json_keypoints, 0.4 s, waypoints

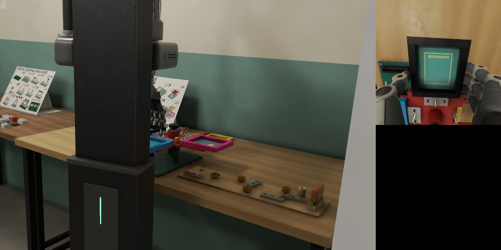R 373 119 905, 1 1 -100, 97 -25 0, 124, tips 0 -77 177, 30 71 178, 0 71 178, -30 71 179. Base. Camera -1007 -534 1267, 92 31 -22, 33 -94 5
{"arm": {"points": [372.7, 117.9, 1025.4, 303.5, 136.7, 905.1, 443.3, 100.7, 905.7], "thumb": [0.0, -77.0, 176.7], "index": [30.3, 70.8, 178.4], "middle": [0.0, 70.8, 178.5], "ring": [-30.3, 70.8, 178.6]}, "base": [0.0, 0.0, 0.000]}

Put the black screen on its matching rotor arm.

{"arm": {"points": [372.8, 117.7, 1024.8, 300.6, 137.4, 904.5, 446.4, 99.9, 905.1], "thumb": [0.0, -80.5, 176.2], "index": [30.3, 74.3, 178.1], "middle": [0.0, 74.4, 178.2], "ring": [-30.3, 74.4, 178.2]}}
